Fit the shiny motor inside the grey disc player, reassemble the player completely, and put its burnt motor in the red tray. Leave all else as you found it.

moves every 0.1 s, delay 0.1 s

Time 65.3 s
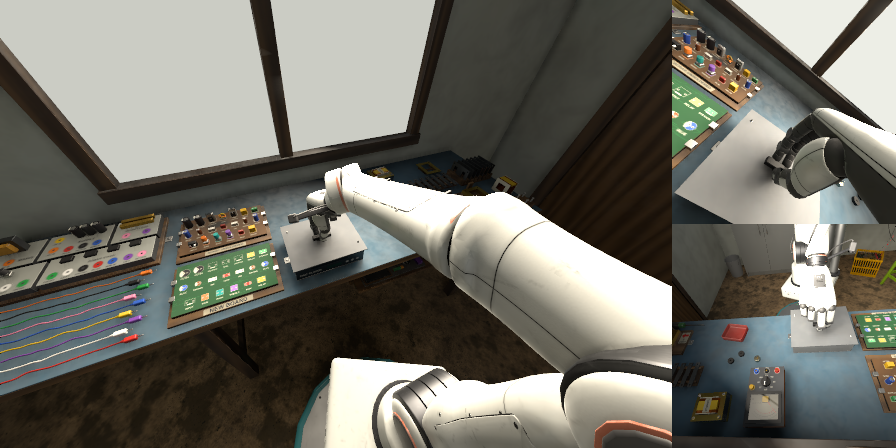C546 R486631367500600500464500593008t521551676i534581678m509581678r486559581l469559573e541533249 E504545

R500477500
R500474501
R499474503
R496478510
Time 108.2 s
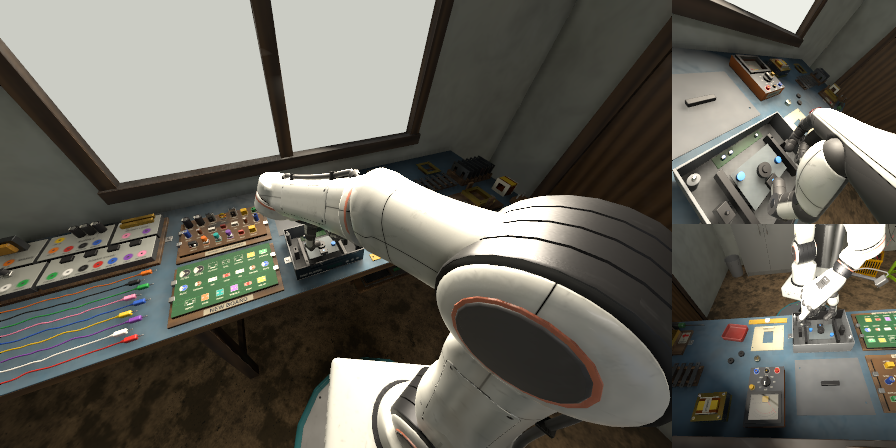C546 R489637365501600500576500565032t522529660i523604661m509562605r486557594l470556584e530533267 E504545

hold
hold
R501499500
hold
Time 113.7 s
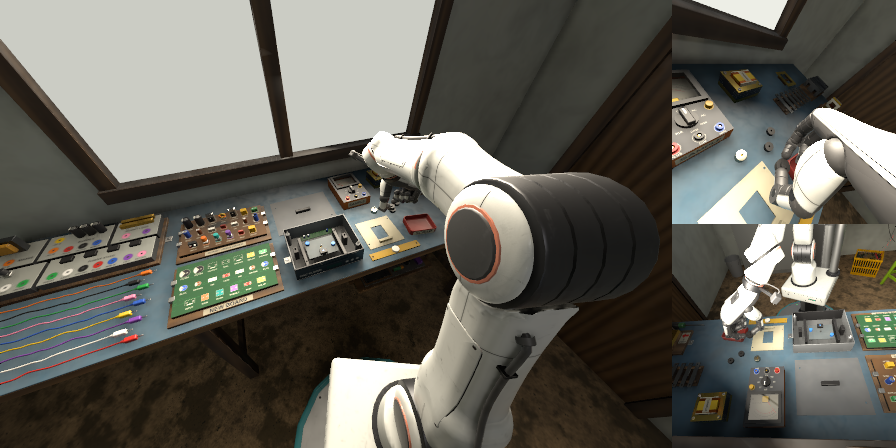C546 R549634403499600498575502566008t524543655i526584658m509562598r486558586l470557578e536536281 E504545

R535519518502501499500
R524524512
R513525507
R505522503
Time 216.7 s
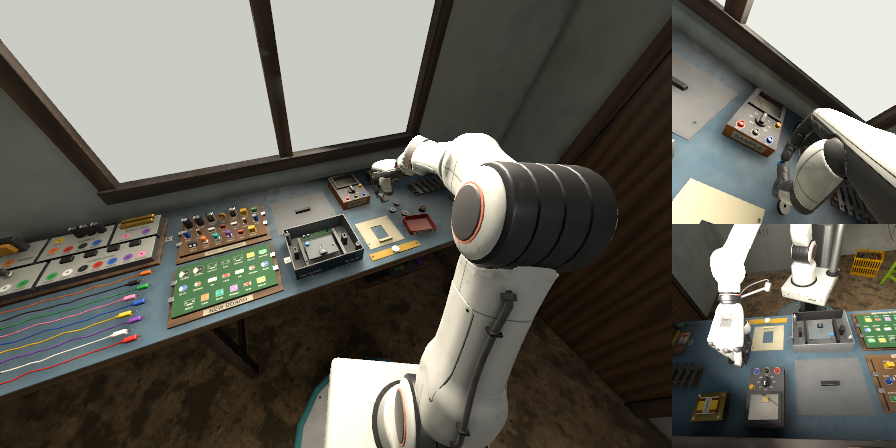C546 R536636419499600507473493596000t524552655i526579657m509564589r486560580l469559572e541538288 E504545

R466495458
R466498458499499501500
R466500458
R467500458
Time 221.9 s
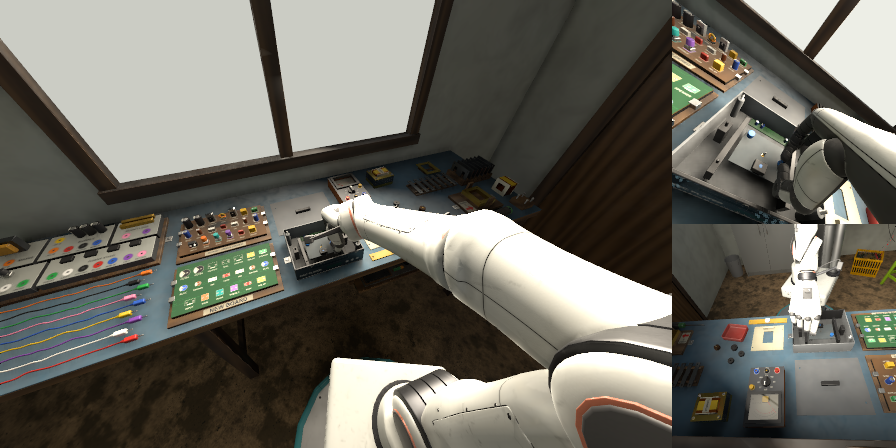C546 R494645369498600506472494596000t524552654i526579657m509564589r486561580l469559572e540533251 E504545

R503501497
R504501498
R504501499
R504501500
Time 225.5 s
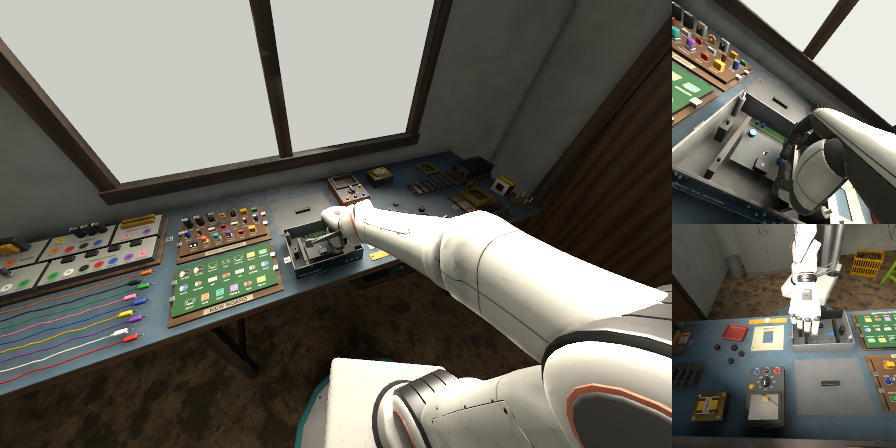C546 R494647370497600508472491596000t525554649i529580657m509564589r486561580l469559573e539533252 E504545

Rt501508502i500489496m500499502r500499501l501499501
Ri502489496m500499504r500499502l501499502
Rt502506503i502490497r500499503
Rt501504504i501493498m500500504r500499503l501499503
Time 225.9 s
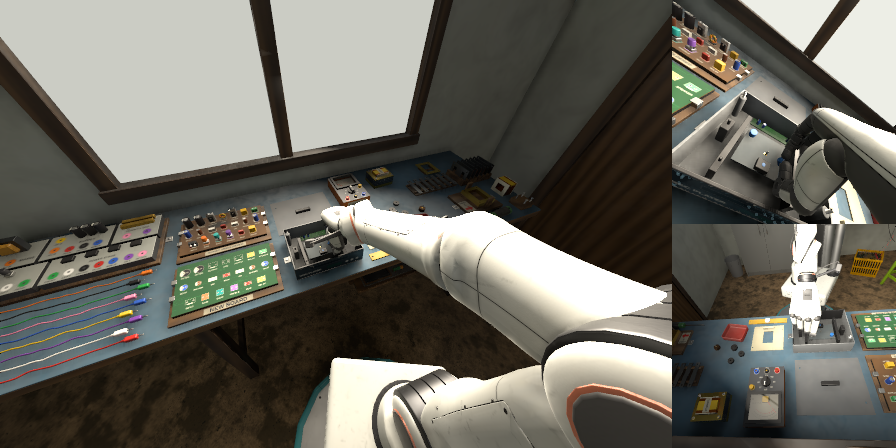C546 R493647370497600508472491596000t524554649i526580656m509563592r486560582l469558574e539533252 E504545

R503523499t501502505i501494499m500499504r500499503l501499503
R503525499m500499505r500499504l501499504
hold
hold
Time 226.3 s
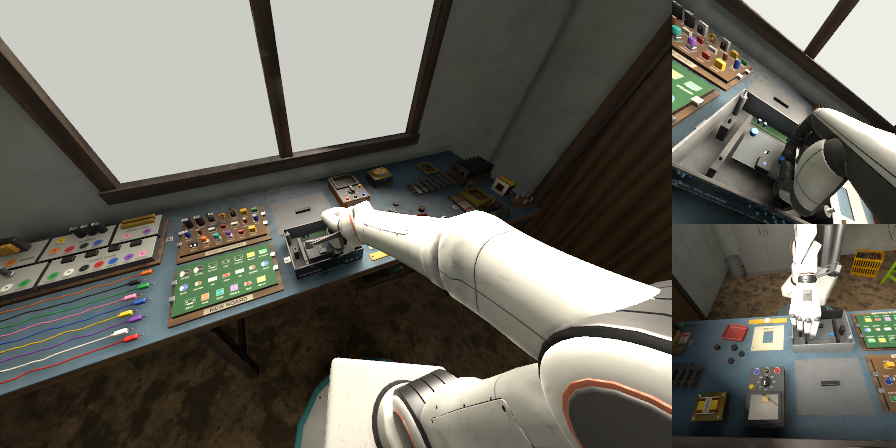C546 R493648370496600508472491596000t524554647i526582658m509562597r486559586l470557578e539533253 E504545

Rt501502506m500500502r500499502l500500501
hold
hold
R504514500t501501503i501496499
R504507500t500500501i500499500m500500499r500501499
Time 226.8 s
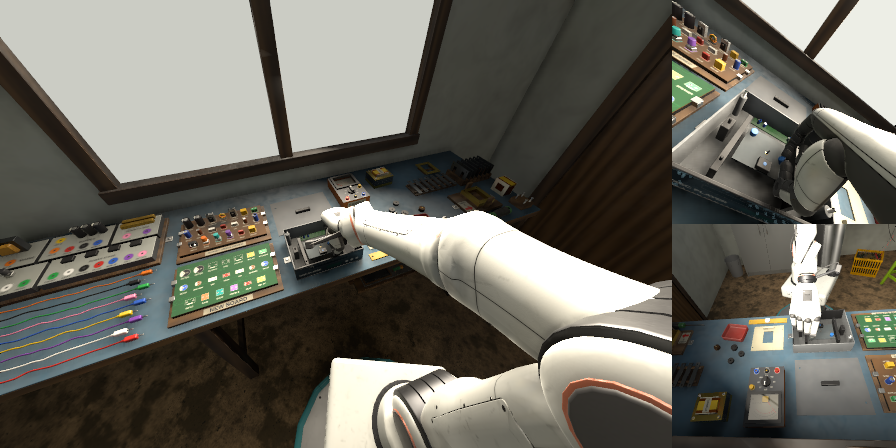C546 R493648370496600508472491596000t524554647i526582657m509562599r486558588l470557579e539533253 E504545

R503499500t500499500i500501500
R502493500t500498500i500502500
R502492500t500498500
R501495500t500497502i499504499m500500503r500499502l500499502
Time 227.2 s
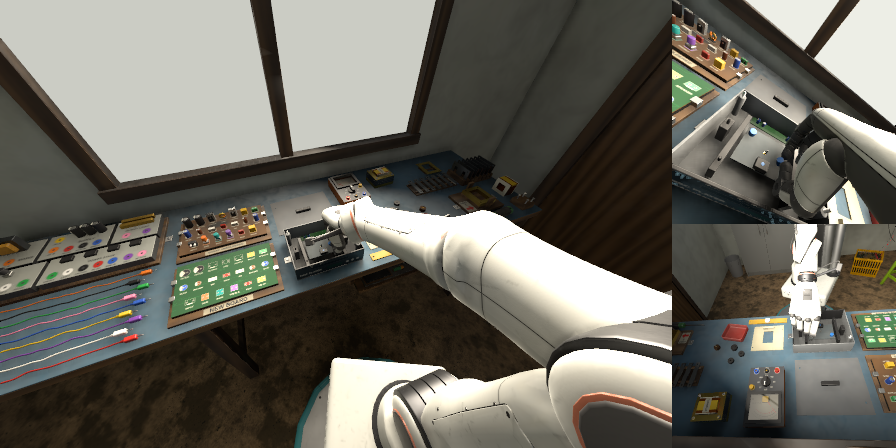C546 R494646369498600506472494596000t524553647i526584658m509562598r486559588l470557579e540533251 E504545

R501496500t500496504r499500503l500500502
R501494500t500497505m500500503r499500503l501499503
R501493500t501498505m500500503r500500503l500500502
R500494500t501499503m499500503l500500502
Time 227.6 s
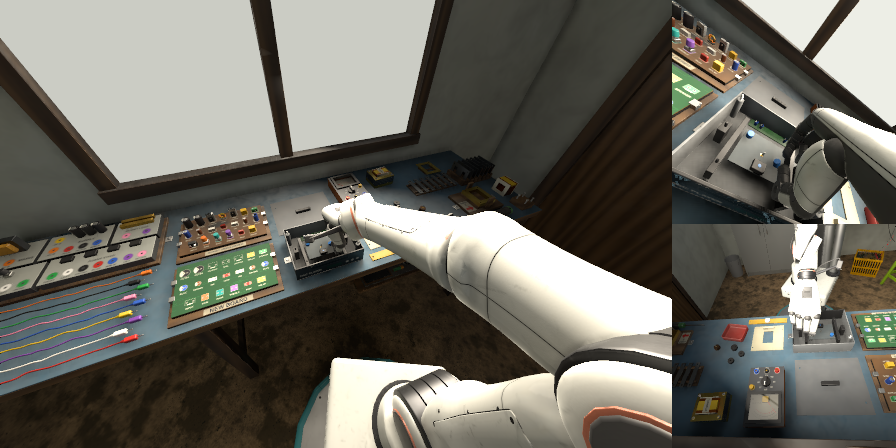C546 R495644369498600506472494596005t524548652i525587657m509561601r486558591l470556582e541533250 E504545

R500496499t500499502i500499500m499500503r500499502l500500502
Rm500501503
R501500500t500499500r500499501
hold
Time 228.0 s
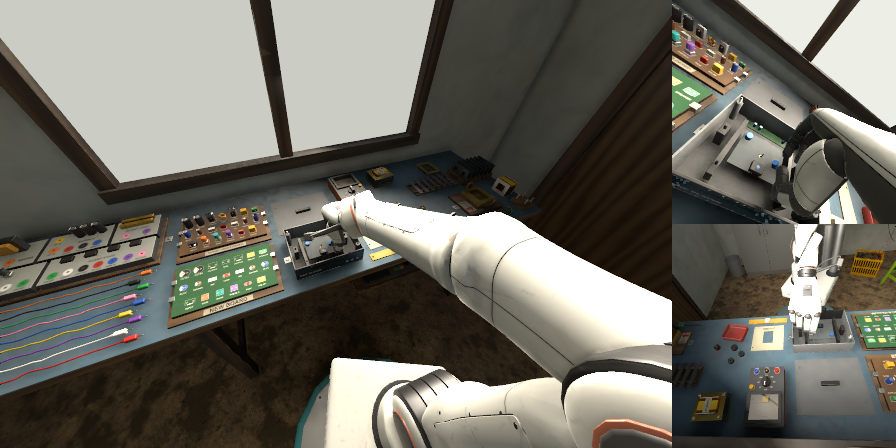C546 R495642369498600506472494596006t524547655i525587657m509562605r486557593l469556584e541533249 E504545

R501501500t500503500i500497500
R502504500t500505500i501495500
R502506501i501494500
R502505501t500503500i501494500
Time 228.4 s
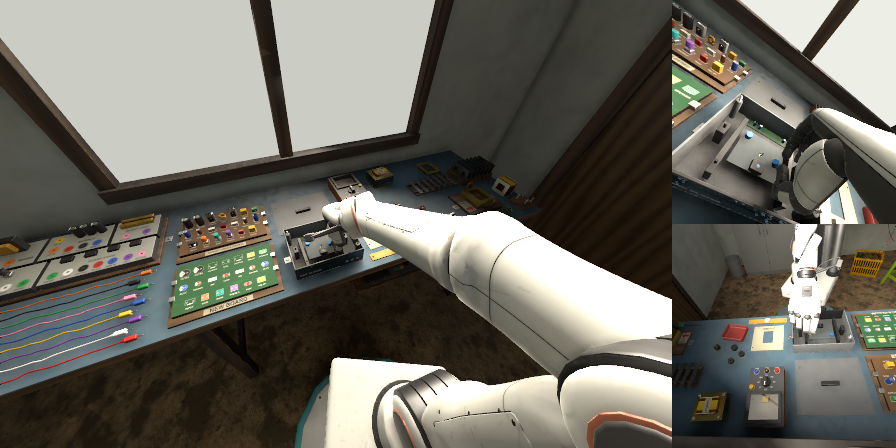C546 R495644369499600506472494596001t524550655i526583657m509562605r486557593l469556584e541533249 E504545

Rt500503500i500494500
Ri500494500
Rt500503500i500495500
Rt500504500
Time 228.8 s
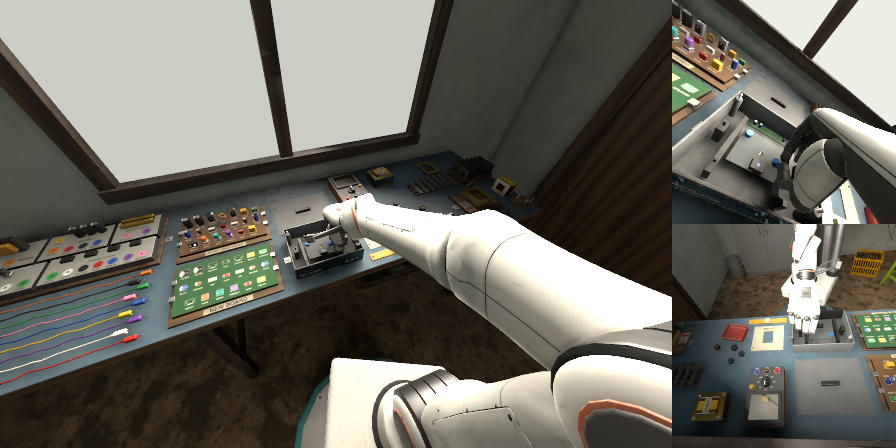C546 R495645369498600506472494596000t524554655i526577657m509562606r486557593l469556584e540533250 E504545

Rt500504500
Rt500504500
Rt501502498i501495497m500500499
Rt501508495i502490494m500500496r500501497l501500497
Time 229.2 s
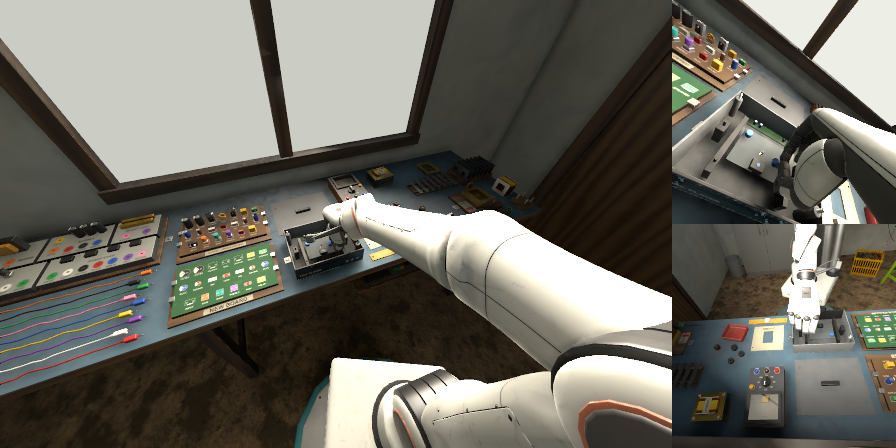C546 R495645369498600506472494596000t524557655i526575658m509562606r486557593l469556584e540533250 E504545

Rt502513492i503486491m500499495r500500496l501501496
Rt502514493i503486492m500500495r500500496
Rm500500495r500500496l501501496
Rm500500496r500500496
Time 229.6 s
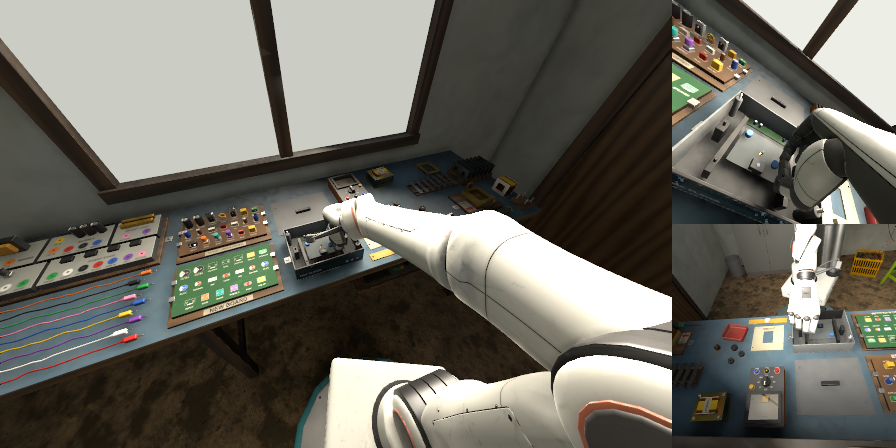C546 R495645369498600506472494596000t524558653i527573656m509562600r486557589l470557581e540533250 E504545

R500503500m500500496r500501496l501501497
R500506500i503487492m500500496r500501496l500501497
R501508500t502511494i503489493m500500496r499501496l500501497
R501508499t501506497i502494496m500500496r499501496l500501497
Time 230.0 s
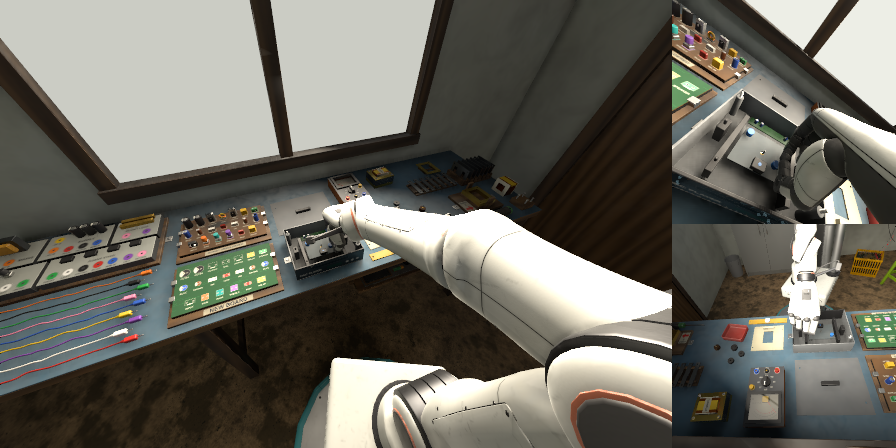C546 R495646370498600506472494596000t524558653i527573656m510562594r486558584l470558576e540533251 E504545

R501510499t501505498i500493496m500500496r499501496l500501497
R501512498t501510496i497489494m500501497l500501497
Rt502512495i500487493m500502498r500502498
R502512498l500500499
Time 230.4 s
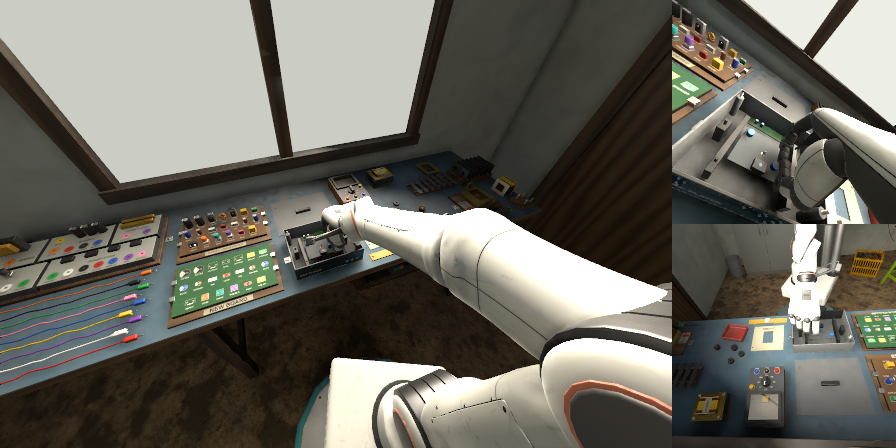C546 R494647370498600507472493596000t525558652i534572655m510563590r486559580l469560572e540532252 E504545

Ri496489494r500502499
Ri502487494
hold
hold
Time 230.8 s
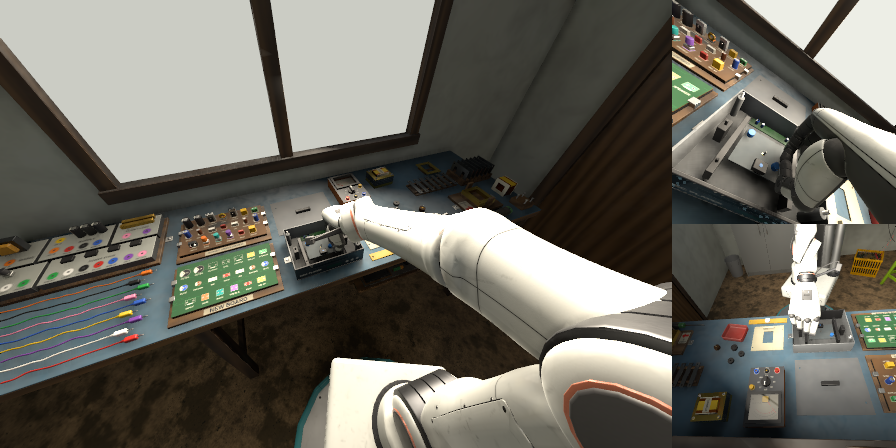C546 R494647370498600506472493596000t523558651i527573655m510564589r486561579l469559572e540532252 E504545

R503514499
R503516499
Rt504512496i503488494
R504517498i502489494
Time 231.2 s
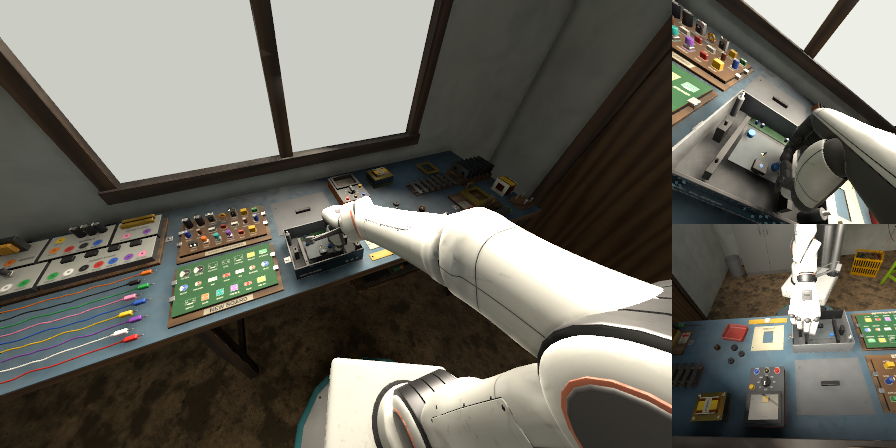C546 R494647370497600506472493596000t523558651i527572655m510564589r486561579l469559572e539532253 E504545

Rt504511496i503490494
hold
Rt502510496i498491495
Ri495494498
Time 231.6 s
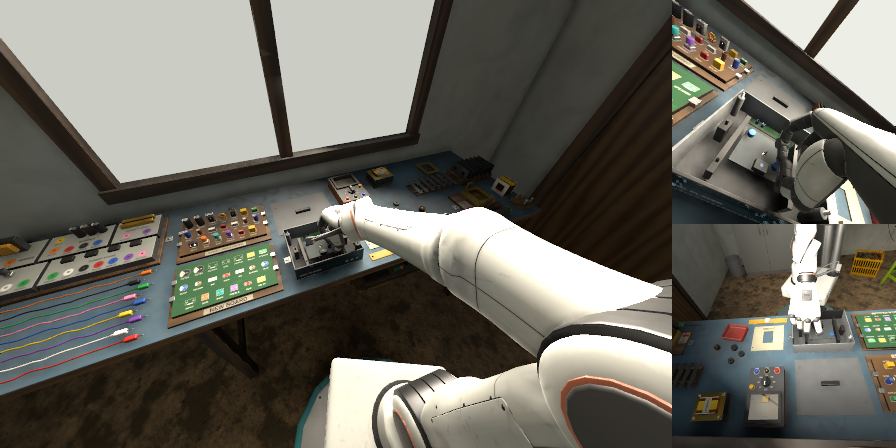C546 R494647370497600506472493596000t523558650i535571653m510564589r486561579l469559572e539532253 E504545

Rt503510497i495493498
R505518499i498491497
R505520499t504509498
Ri498491497r500500501l501500501
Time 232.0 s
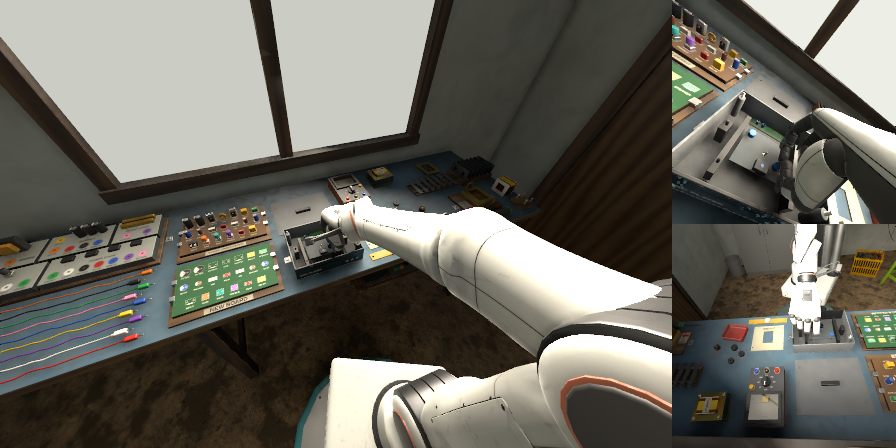C546 R494647370497600507472493596000t523558650i532571653m510564589r486561579l469559572e539532253 E504545

Rt503509499i496493499m500500501
Rt504510499i497492498
Rt504511499i499490497
Rt505511498
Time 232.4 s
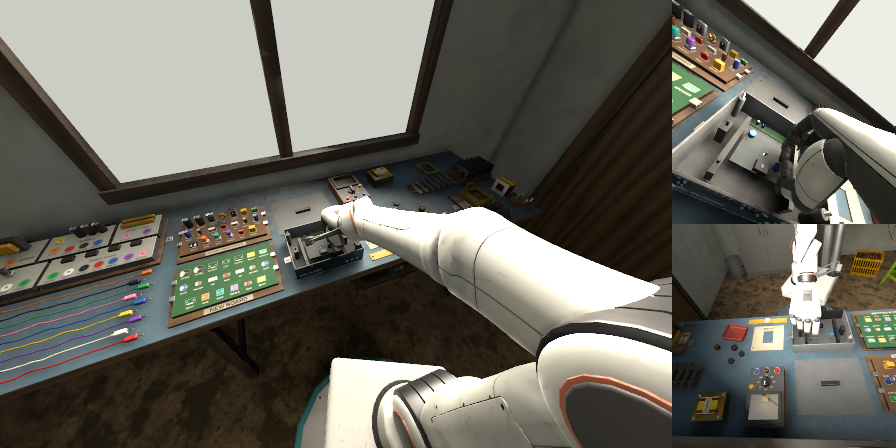C546 R494647370497600506472493596000t522558650i530572653m510564590r486561580l469559573e539532253 E504545

Rt505512498i501489496
Rt505513497
Ri502488495m499500499
R500501501500500500500r499501499
Rt505512497i502489495m500500499
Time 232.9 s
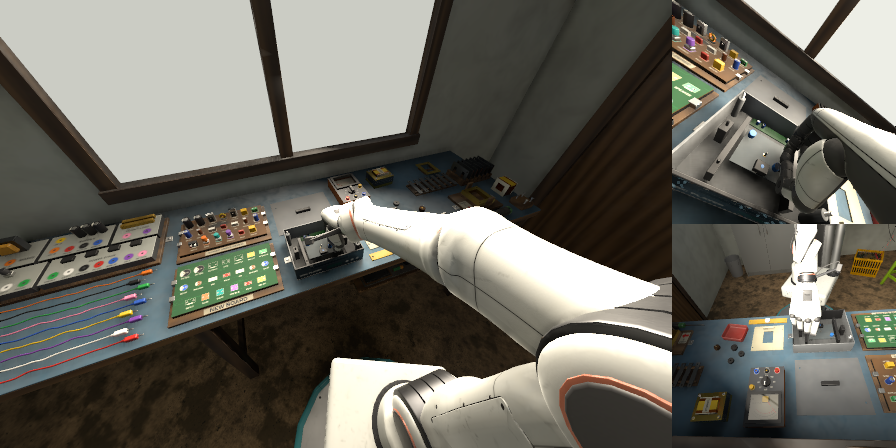C546 R494647370497600506472493596000t522558650i528572653m509564590r486561580l469559573e539532253 E504545

hold
Rt505510495i502490494r500500499
Rt504510495
Rt504506496i502494495m500501498r500501497l499501498
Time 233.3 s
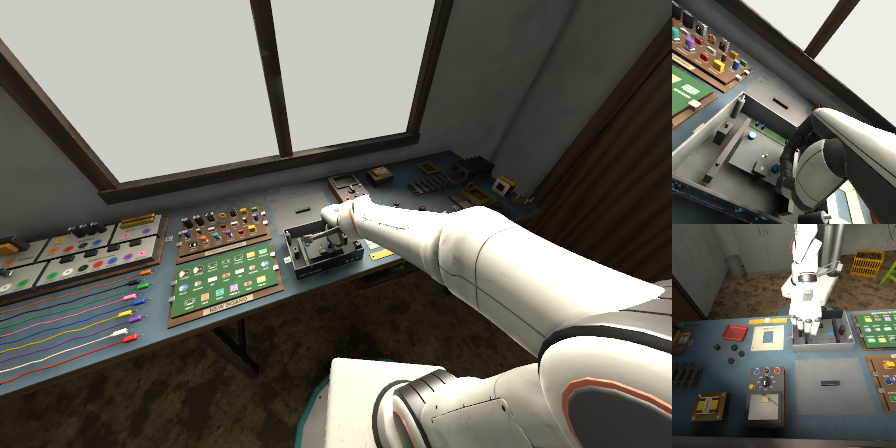C546 R493646370497600506472493596000t522559652i528572655m509564589r485561580l469559573e540532252 E504545

Rt502501499i497499499m500501496l499501497
R501500500t501496501i495504501r500501497
R501497500t501496502i497504502m500499502r500500501l501499501
R501494499m500498506r500498505l502498504
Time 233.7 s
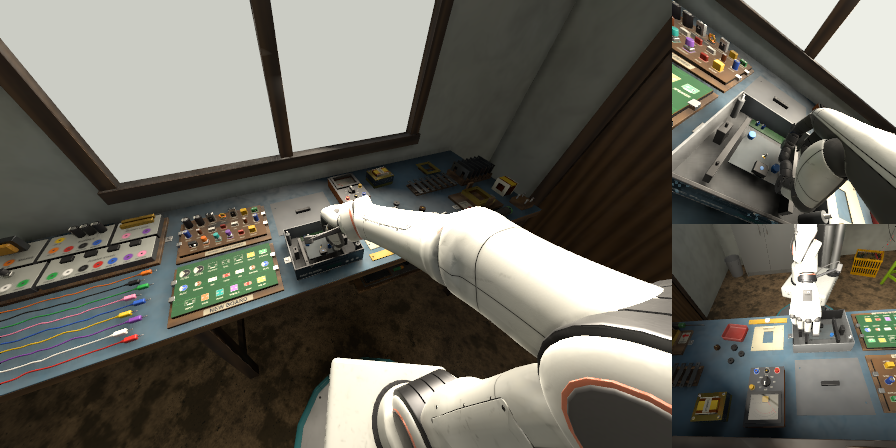C546 R493646370497600506472493596000t522557652i529573655m509565585r486562577l467561570e540532252 E504545

R501491499t501500500i501500500m500498508r500498507l502498506
R501493500t501507497i501493496m500499506r500498505l501498505
R501497500t502513494i502487493m500500502r500500501l501500502
R501499500i501489494m500501497r500501497l500501498
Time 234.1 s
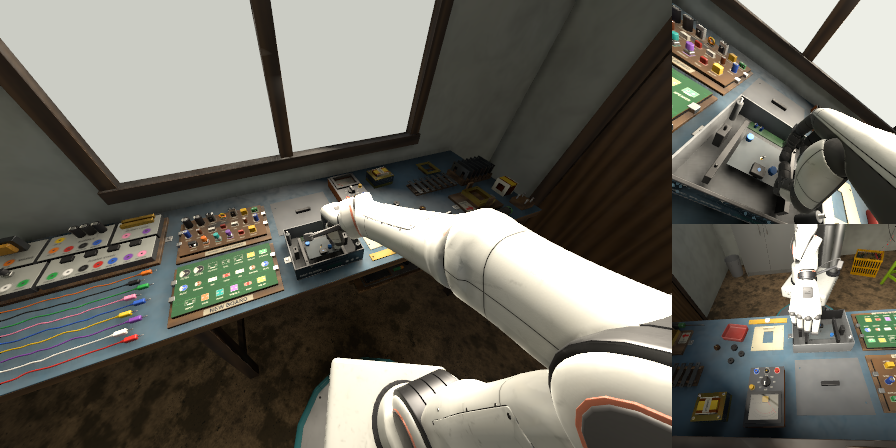C546 R494644370497600506472493596000t524556652i529574655m509563593r486560583l469558576e540533251 E504545

Rt501505498i498495497
Rt500501499i495501500m500500497
R500494500t500498500i497503500m500499501r500499501l501499501
R501488499t500491501i499510501m500499508r500497504l501499502
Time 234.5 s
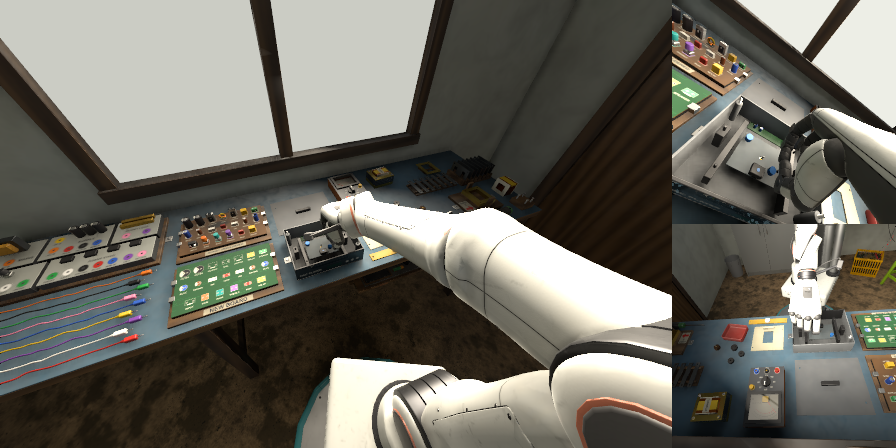C546 R494644370497600506472493596000t523558652i529573655m509563590r486561581l468559574e540533250 E504545

R503485497t500485502i498516502m499498511r500497510l502496507
R506487494499500499500i498515502m499498511r500498509l501498509
R506495494t500493501i498508501m500500508
R504504496i498502500m500501504r500500503
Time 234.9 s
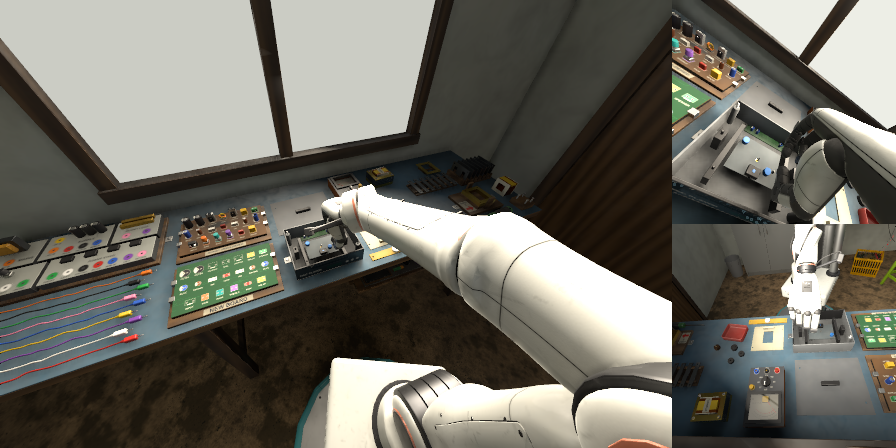C546 R495638369498600506472494596009t523544654i527588657m509561601r486557590l470555581e542533246 E504545

R501507498t501501501i499499500r500500503l501500502
hold
Ri500499500
Rt500501500i499499500
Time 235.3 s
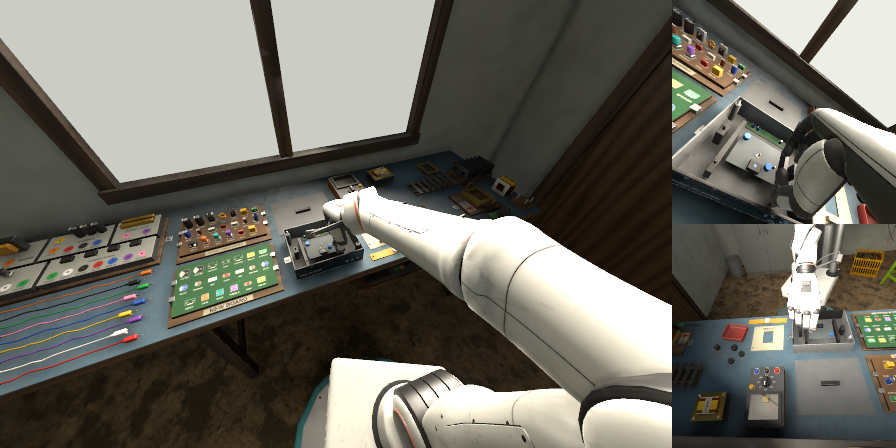C546 R496640368498600506472494596011t524543655i526590657m509562605r486557594l470556585e542533246 E504545

R501500500
hold
Rt500501500
hold
Ri500499500
R499500499t500501499i500499499
R497502499t501507497i501493497m500500497r500500497l500500497
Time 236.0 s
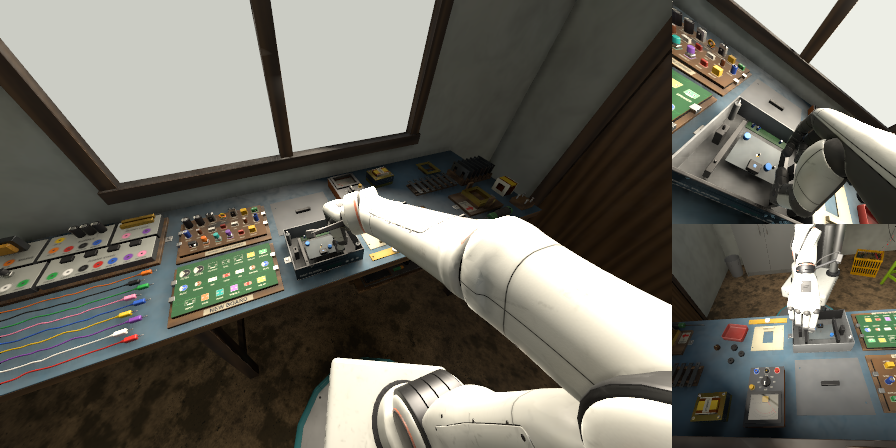C546 R496640368498600506472494596010t524545655i525589657m509562605r486557594l470556585e542533246 E504545

R497503499499500500500t500500499i500500499m500500501r499500500l500500499
R497503499t501506498i501494497m500500499r500500498l500500498
R497503499499500500500t500497502i500502502m500500502r500500502l500500501
R497503498499500499500t500501500i500498500m500501500r500501500
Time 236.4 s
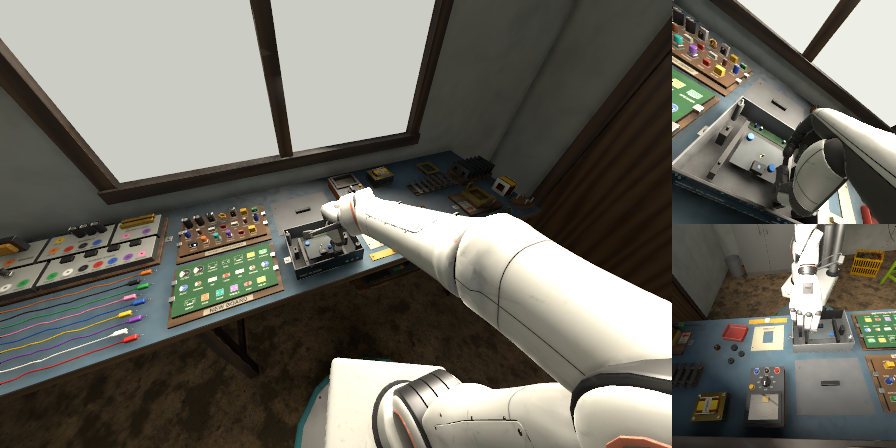C546 R494641367498600504472495596003t525549653i526585655m509561604r486557592l470556583e541533247 E504545

R497503498t499497502i499503502m500501501r500500501
R497504499499500500500
R498505499t500499501m500500501r500500501
R499504499499500500500
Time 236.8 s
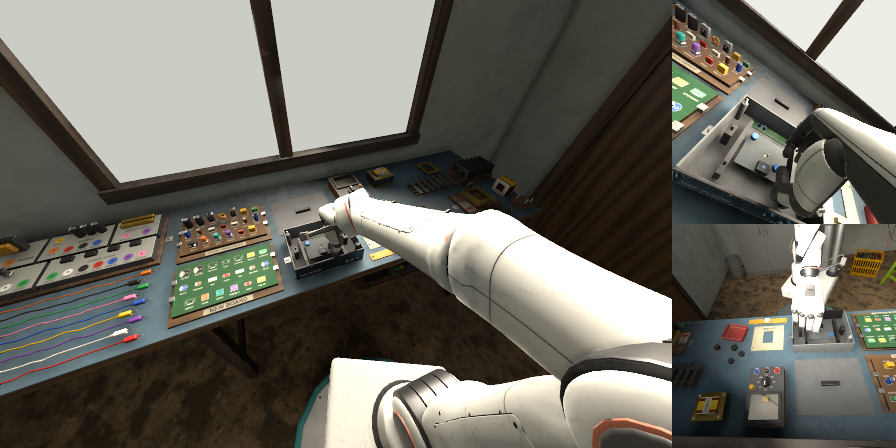C546 R492643367499600503472497596007t524547655i525588657m509562605r486557593l470556584e541533249 E504545

R500504499
R500505500
R500505500
R501504500
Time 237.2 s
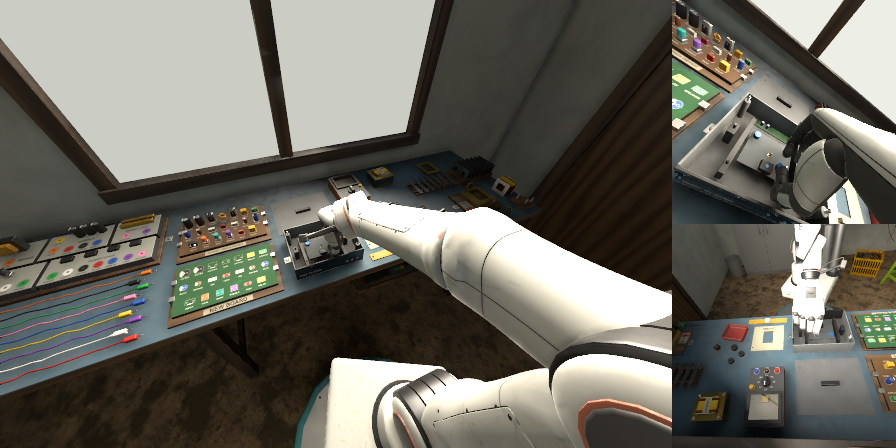C546 R492645367499600502472498596007t524547655i525588657m509562605r486557594l470556584e540533251 E504545

R501502500
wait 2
Rt500502500i500499500
Rt500505500i501496500
Rt500505500
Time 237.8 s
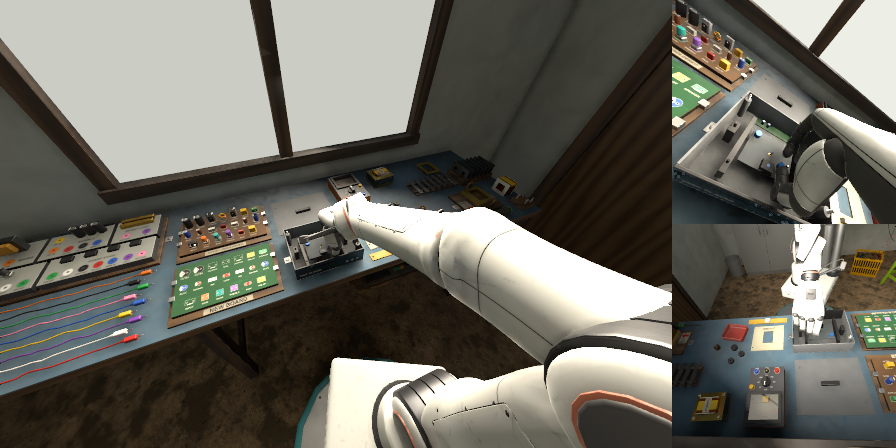C546 R492646367499600502472498596006t524547655i525588657m509562605r486557594l470556584e540532251 E504545

Ri501496500
Rt500503500i500496500
Ri500496500
Rt500503500i500496500
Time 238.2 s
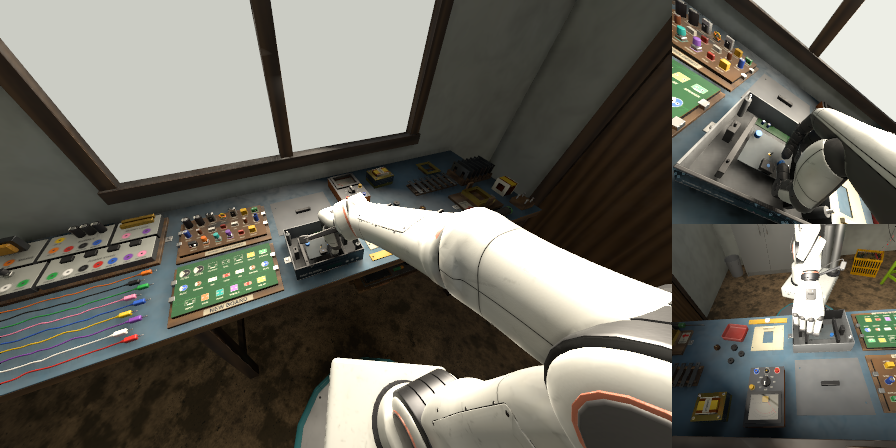C546 R492646367499600502472498596000t525552655i526583657m509562605r486557594l470556584e540532251 E504545

Rt500503500i501496500
Rt500500499i500499499
Rt500503497i500496497m500500497r500500497l501500498
Rt501506496i501494496m500499495r500500496l501501496
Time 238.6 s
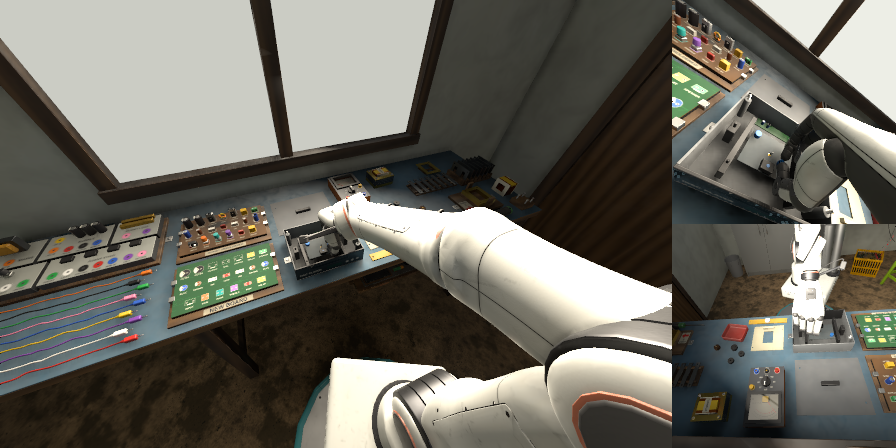C546 R492646367499600502472498596000t524553656i526581658m509562605r486557594l470556584e540532251 E504545

Rt501507496i501493496r500500496
Ri501492496m500500495r500500496l501501496
Rm500500495r500500496l501501497
Rr500501496l500501497
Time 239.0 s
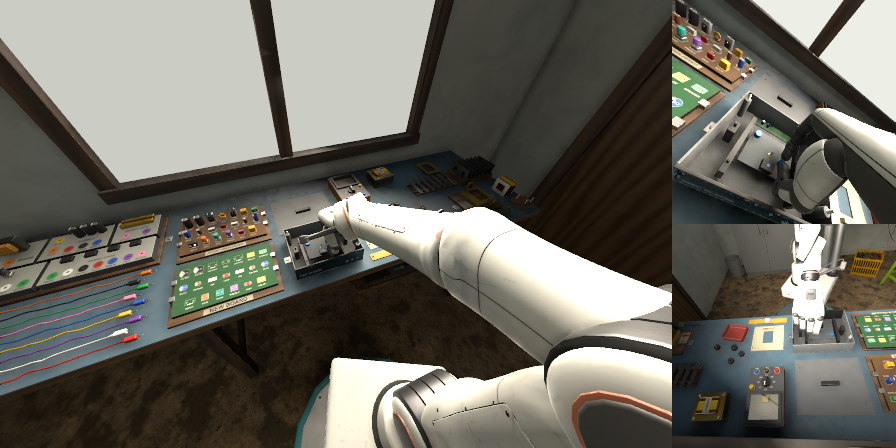C546 R492646367499600502472498596000t524553654i526581657m509561600r486557589l470557580e540532251 E504545

Rm500500496r500501496l500501497
Rm500500496r500501496l500501497
hold
Rm500501496r499501496l500501497
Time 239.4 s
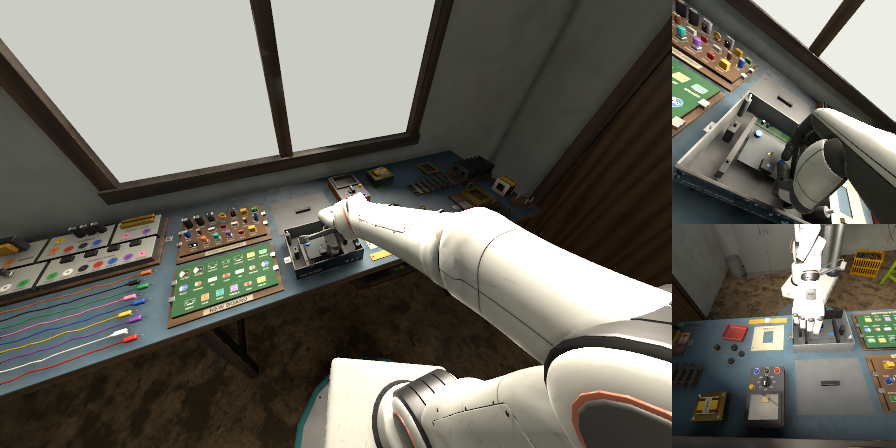C546 R492646367499600502472498596000t524553654i526581657m509561594r486558584l470558576e540532251 E504545

hold
hold
R500498499m500502498r500502499
R500496499
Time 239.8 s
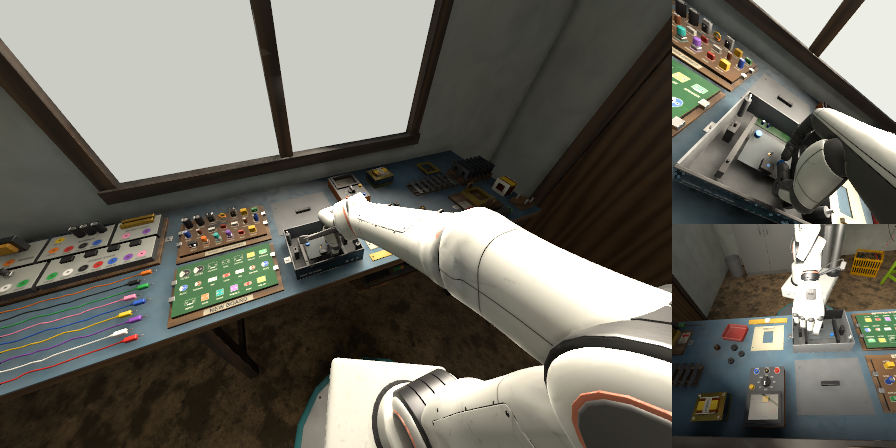C546 R492646367499600502472498596000t524553654i526581657m509562590r486559580l469559573e540532251 E504545

R501494500
R501494500
R502495501
R504497501
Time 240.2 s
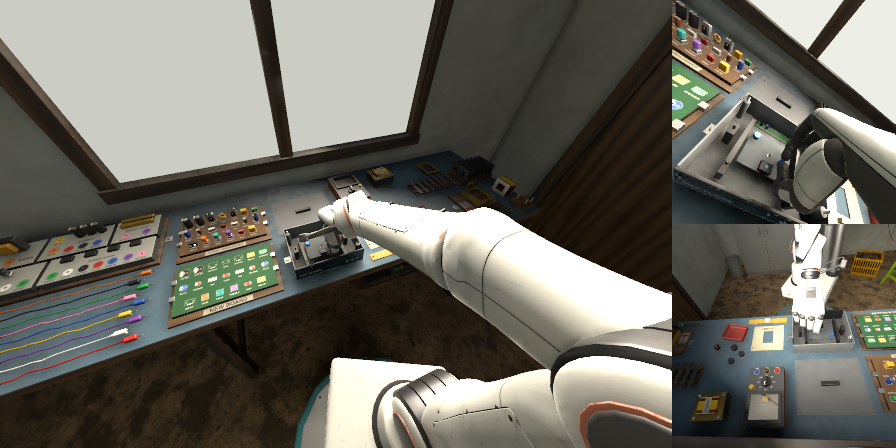C546 R492644367499600502472498596000t524553654i526581657m509564589r486560580l469559573e541533250 E504545

R506499503
R507499504
R506499503
R505500502
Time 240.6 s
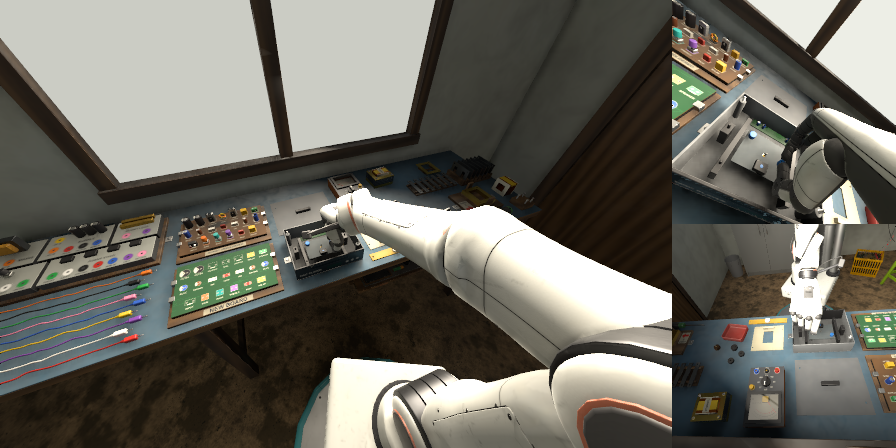C546 R494644368499600502472498596000t524553654i526581657m509564589r486560580l469559573e540533251 E504545

hold
hold
R501499500
hold
hold
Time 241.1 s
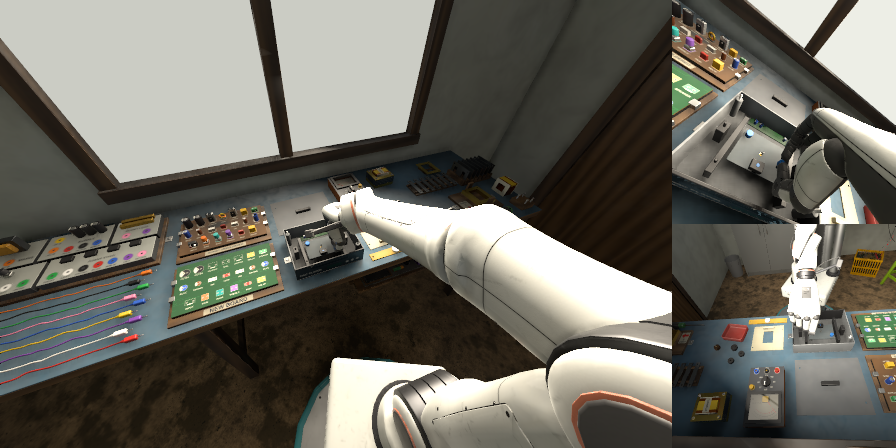C546 R495644369499600502472498596000t524553654i526581657m509564589r486560580l469559573e540533251 E504545

hold
R500500499
R500501499
R501502500
R501502500
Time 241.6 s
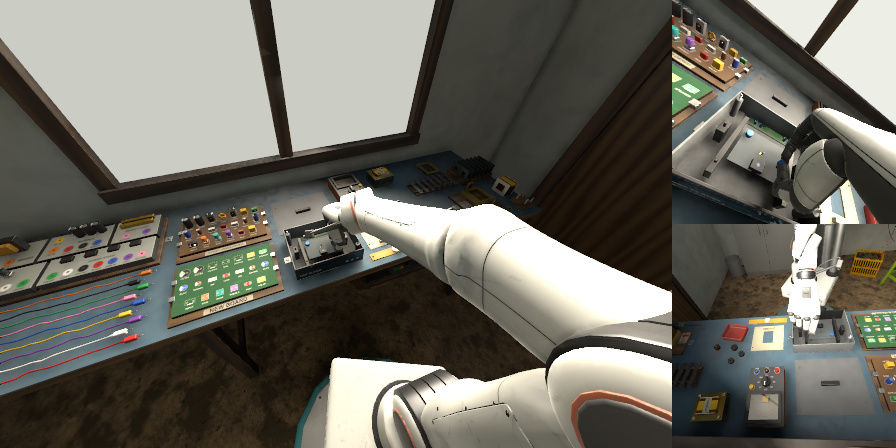C546 R495644369499600502472498596000t524553654i526581657m509564589r486560580l469559573e540533251 E504545

R501502499
R501502499
R501503500
R500503500
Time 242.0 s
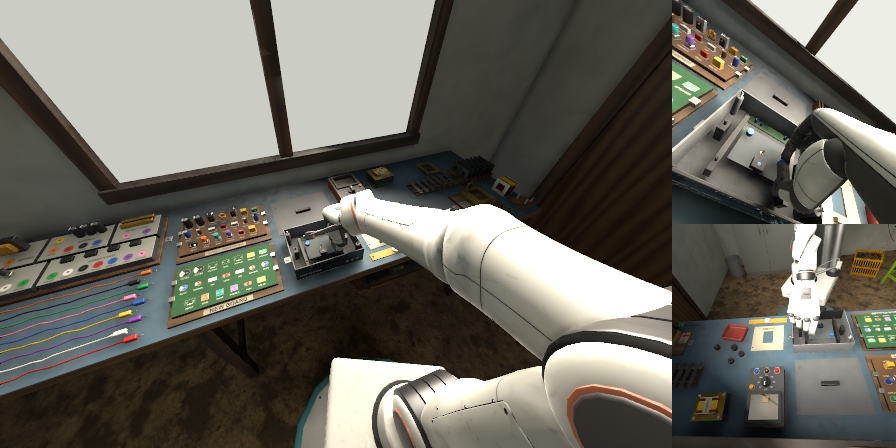C546 R495645369499600502472498596000t524553654i526581657m509564589r486560580l469559573e540532251 E504545

R500502500
R501501500
R501502499
R501500500
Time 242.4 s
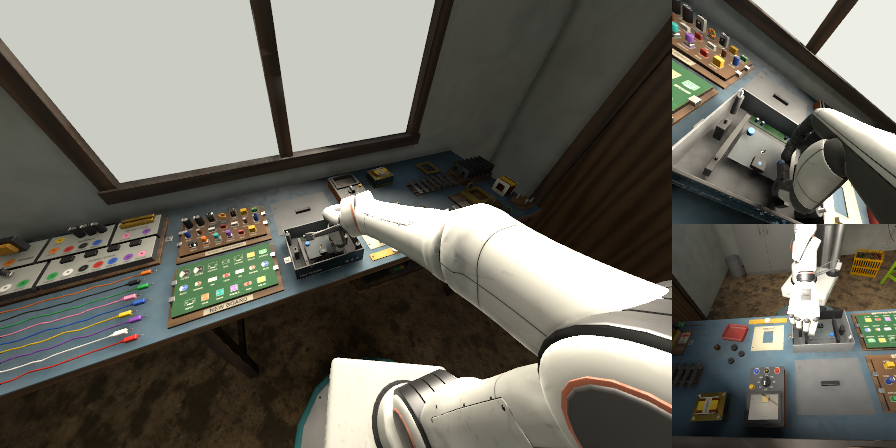C546 R495646369499600502472498596000t524552654i526580657m509564589r486560580l469559573e540532252 E504545

R500499500
hold
hold
hold
hold
